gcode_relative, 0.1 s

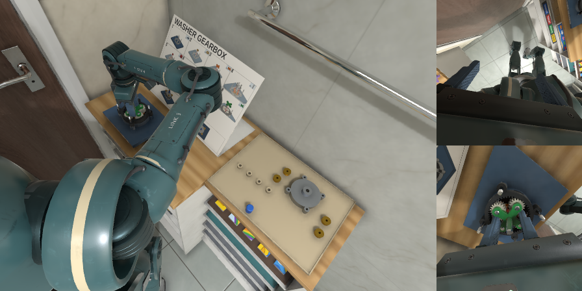R 520 -108 63, 1 0 -100, -100 4 -1, 37. L 240 243 454, 0 0 -100, 0 -100 0, 110. Base. Camera -56 -344 679, 57 -7 -82, -2 -100 8

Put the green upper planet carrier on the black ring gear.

T1 G91 G1 X0.0 Y0.0 Z0.0 A0.0 B0.0 C0.0 S46.8
